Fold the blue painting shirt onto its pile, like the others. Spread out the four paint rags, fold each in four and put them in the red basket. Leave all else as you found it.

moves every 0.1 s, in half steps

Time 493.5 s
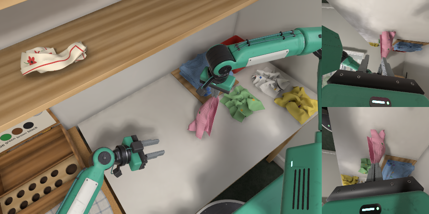C554 R541669387509598517415499552001e628619395 L488684340583541537459499591038e414664230

R517430496506474488500 L519498506504496488500
R515430497506474488500e497458475 L519500506505494489500
R515430497506474488500e503440459 L518500505506494491500
R517428496506474488500e507432448 L514500500504496492500e500518503
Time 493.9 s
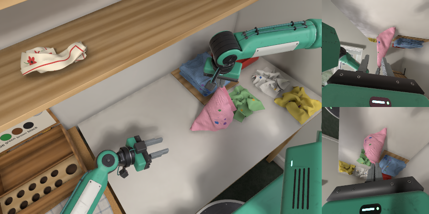C554 R543655386513597522407504537001e629610389 L491683341585534541456499590038e414666230

R515428497506474488500e507432444 L510498500e500518503
R511432502506476491500e505442448 L506500501500500497500
R510438503506478491500e503460463
R510452503504482492500e499470471
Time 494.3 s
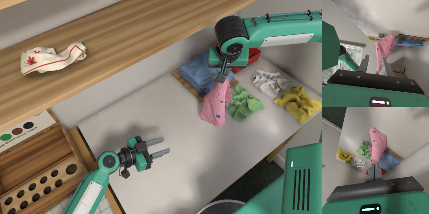C554 R546639386516594530402511518001e630598378 L492683341585531542456500590038e414669230

R507466503504488495500e501472470
R506484501e501482480
Re498492494
R503502500500500500500
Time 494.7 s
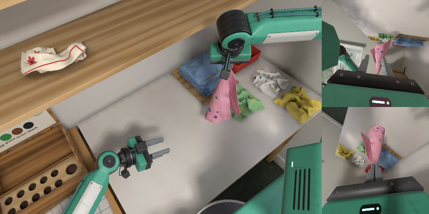C554 R546635387516594531402512515001e631594374 L492683341585531542456500590038e414669230

hold
hold
hold
hold
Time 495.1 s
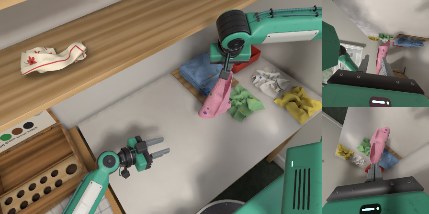C554 R546636387516594531402512515001e631594375 L492683341585531542456500590038e414669230

hold
hold
hold
hold
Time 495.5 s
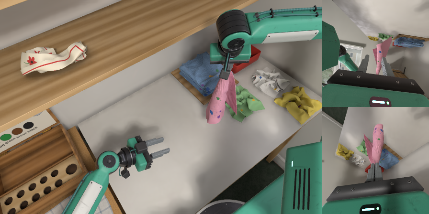C554 R546636387516594531402512515001e631594375 L492683341585531542456500590038e414669230

hold
hold
hold
hold
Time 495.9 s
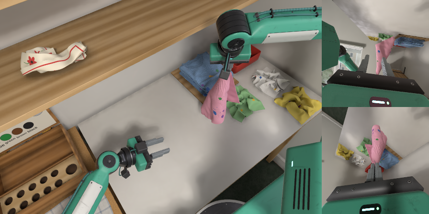C554 R546636387516594531402512515001e631594375 L492683341585531542456500590038e414669230

hold
hold
hold
hold
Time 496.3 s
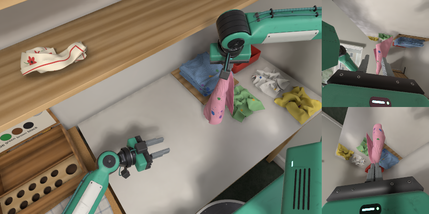C554 R546636387516594531402512515001e631594375 L492683341585531542456500590038e414669230

hold
hold
hold
hold
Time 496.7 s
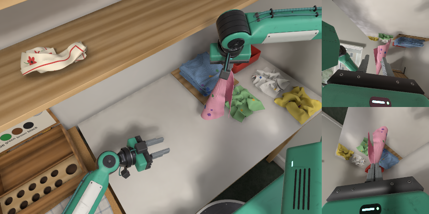C554 R546636387516594531402512515001e631594375 L492683341585531542456500590038e414669230

hold
hold
hold
hold
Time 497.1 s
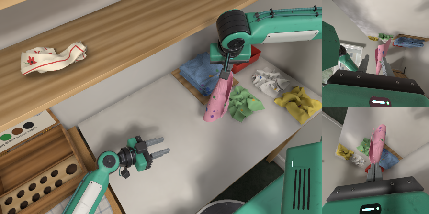C554 R546636387516594531402512515001e631594375 L492683341585531542456500590038e414669230

R503500498500498500500
R503500498499492498500
R502502499497486495500
R503502500497476492500
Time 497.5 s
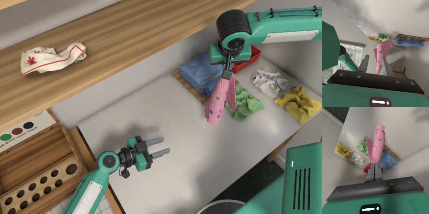C554 R546636387516594531401515507001e630595375 L492683341585531542456500590038e414669230

R503502500496468491500
R503502498494460487500e497504502 L504500502
R503502498491452484500e497492490 L506500505e500510510
R503500498491442480500 L507502507e499512516
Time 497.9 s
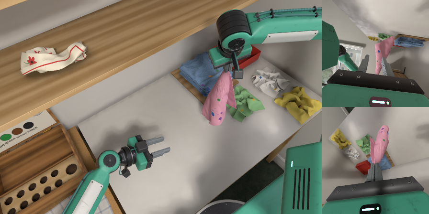C554 R546636387516594531406525475001e631595375 L493683342585531542456500590038e414670231

R503500498489436478500e495504506 L510502510502502499500e499512520
R503502500489432478500e499496498 L510502515e497512524
R503502500489432478500e499496498 L510502515500502500500e498514526
R503502498488432476500e496506505 L511502512500502500500e498514526
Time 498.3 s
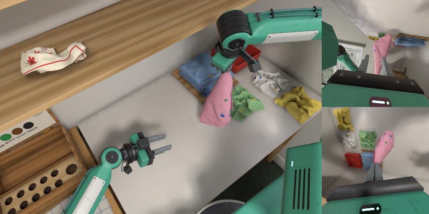C554 R546635387516593532435534432001e631595375 L494683345586531541457500591038e414673235

R502502499488432476500e496498498 L512502514502502499500e498512526
R503502500488432476500e497498500 L510502515502502499500
R503500498489432478500e496504505 L510500515
R503502498488432479500e499498498 L510500515500502500500
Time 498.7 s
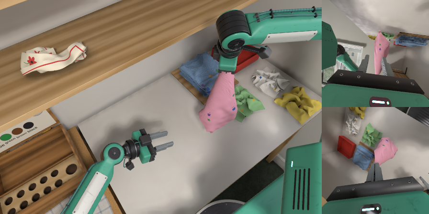C554 R546636387516594531483534408001e630596376 L496683348587530540459499591038e414674240

R504502499488432479500e499498498 L510502515499502498500
R503500498489432478500e496504505 L512502514500502497500
R502502499488432476500e494500499 L510502515502502499500e500516524
R502502499488432476500e494498499 L510502515
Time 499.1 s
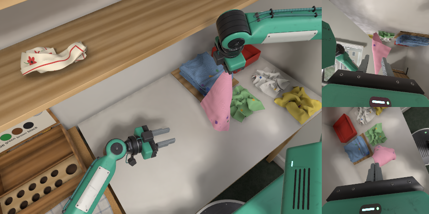C554 R546636387516594531535524409001e630596376 L498684352588528538460499592038e414676244

R502500499489432478500e496504505 L509502513500502500500
R504500499489432478500e499498498 L511500512500504500500
R504502499489432478500e499498498 L512500514e503516525
R503500498489432478500e496504505 L510500515502502499500e503520525
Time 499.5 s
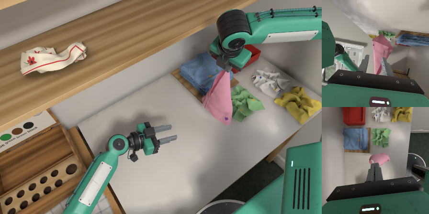C554 R546636387516594531577508437001e631595376 L500683355589528536462500593038e414678249

R502502499489432478500e496498498 L510502515e505518524
R502502499489432478500e496498498 L510502515500502497500
R503500498488432476500e495504506 L509502513
R502502499488432476500e497500500 L510502515500502500500
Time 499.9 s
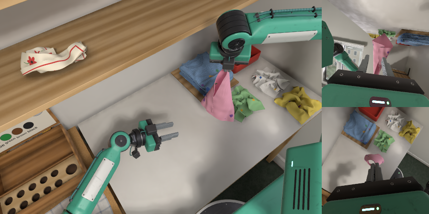C554 R546636387517594531598489482001e630596376 L502684358590527535463500593038e415681253

R502502499489432478500e497498500 L510502515500502500500
R503500498489432478500e499496496 L511502512502502499500
R503500498487432478500e499496496 L511502512502502499500
R502500499488432479500 L510502515500502500500
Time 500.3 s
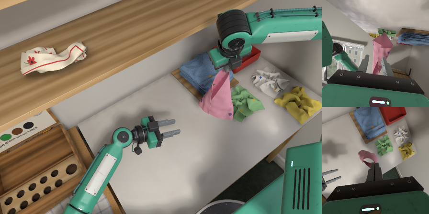C554 R546635387516594531591474532001e630595375 L504684361590526534465500594038e416682258

R502502499489432478500e497502502 L510500515500502500500
R503504500489432478500e498494494 L510502515500502500500
R502500496489434478500 L509502513502502499500e507514524
R503500498491438480500 L511500512502502499500e510520527
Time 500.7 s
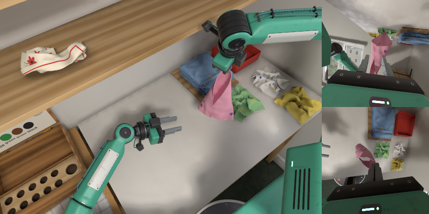C554 R546635386516594531559465573001e630596376 L505684364591525532467499594038e417683262

R503502500490446483500 L510502515e509522523
R503502500492456486500 L510502515499502498500e508514521
R502502499495464489500 L508502511e505504518
R500500497496472491500 L506500508502502499500e504500517
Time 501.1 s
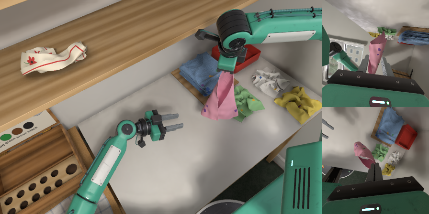C554 R546636387516594531530465589001e630598379 L507684368592525531468500595038e418686266

R502500496497480492500 L506500505
hold
R502502499
hold
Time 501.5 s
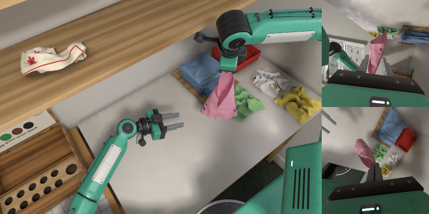C554 R546636387516594531523465591001e629599379 L507684368592524531468499595038e419687268

hold
L502502499
hold
hold
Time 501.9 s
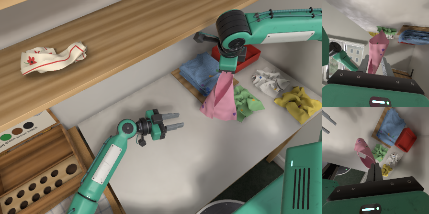C554 R546636387516594531524465591001e629599379 L507684368592524531468499595038e419687268

hold
hold
hold
hold
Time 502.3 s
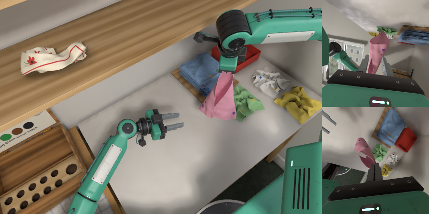C554 R546636387516594531524465591001e629599379 L507684368592524531468499595038e419687268

hold
hold
hold
hold
